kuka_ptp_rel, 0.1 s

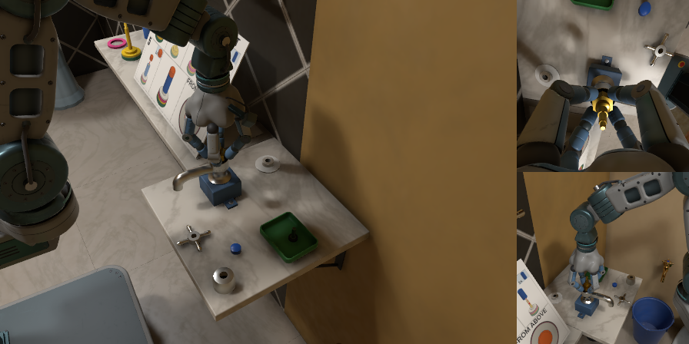R joints 54 -64 13 116 0 51 -140, 491 -73 118, 0 0 -100, -87 50 0, 26, tips 0 -23 157, 23 0 157, 0 22 157, -23 0 157. Torso joints 502. Camera 245 -700 705, 34 63 -69, 88 -47 1

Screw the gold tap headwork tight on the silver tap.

PTP_REL {A1 2.44, A2 -2.85, A3 1.21, A4 -1.66, A5 -0.03, A6 0.46, A7 2.40}
GRIP(10.2)
